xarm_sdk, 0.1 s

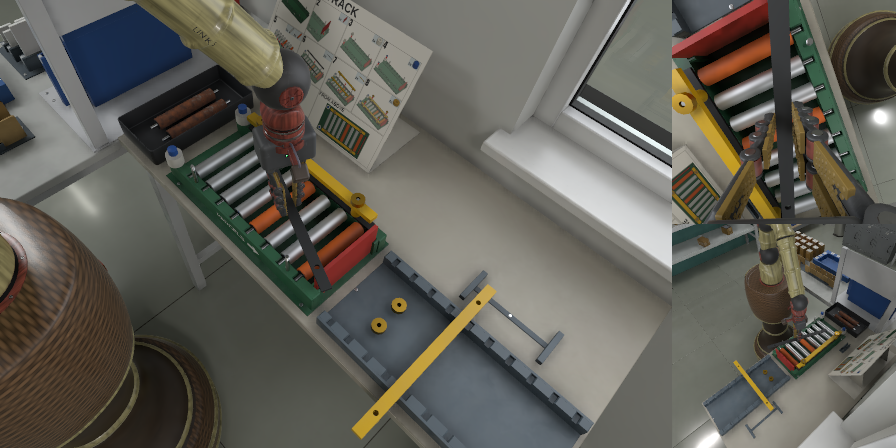R 474 -271 950, 0 -1 -100, -84 54 -1, 19. Camera 58 -618 1694, 48 27 -84, 57 -82 6
arm.set_servo_cartesian([474.5, -271.3, 949.7, -179.5, -0.6, -122.5])
arm.set_gripper_position(122)

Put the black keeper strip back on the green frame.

arm.set_servo_cartesian([454.6, -232.9, 950.0, -180.1, -0.4, -113.0])
arm.set_gripper_position(62)
